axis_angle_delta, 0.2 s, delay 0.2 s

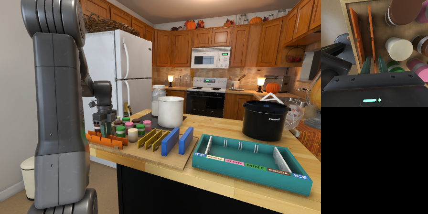R 259 383 37, 0 -1 -100, 86 52 0, 22. Base. Camera 66 -331 337, 56 80 -22, 82 -57 2

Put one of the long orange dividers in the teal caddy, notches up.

position: 0.0 0.0 0.0; rotation: 1.00 0.06 0.00 0.4; gripper: 0.0
base: 0.0 0.0 0.0
